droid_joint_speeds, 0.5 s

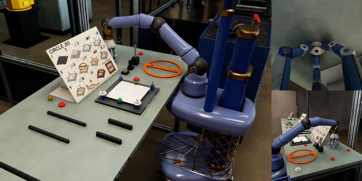R joints 12 49 28 54 -21 81 -105, 654 12 15, 0 0 -100, -45 90 0, 26, tips 0 -19 145, 19 10 145, -19 10 146. Torso joints 377. Base. Camera -186 1346 747, 37 -77 -53, -90 -43 0

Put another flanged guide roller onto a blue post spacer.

[0.02, -0.07, 0.01, 0.02, 0.02, 0.05, 0.00, 0.93, 0.000, 0.010, -0.007, -0.014, -0.008, -0.009, 0.012, -0.007, -0.009, 0.000, 0.000, 0.000, 0.000]
